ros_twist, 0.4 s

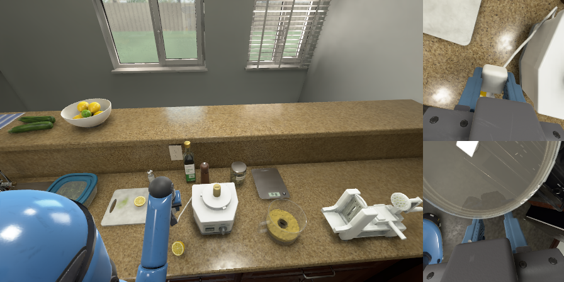R 190 -629 1136, 11 -42 -90, -29 -88 38, 33. L 421 366 1074, 23 13 -96, 60 -80 4, 35. Base. Head 25 38. Camera 109 36 1768, 71 33 -62, 42 -91 0

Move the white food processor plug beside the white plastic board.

right_twist: {linear: {x: 0.000, y: 0.000, z: 0.000}, angular: {x: 0.00, y: 0.00, z: 0.00}}
right_gripper: {position: 0.002}
left_twist: {linear: {x: -0.013, y: 0.016, z: -0.047}, angular: {x: -0.24, y: 0.02, z: 0.99}}
left_gripper: {position: 0.026}
cmd_vel: {linear: {x: 0.000, y: 0.000}, angular: {z: 0.000}}
head: {pan: 0.00, tilt: 0.00}
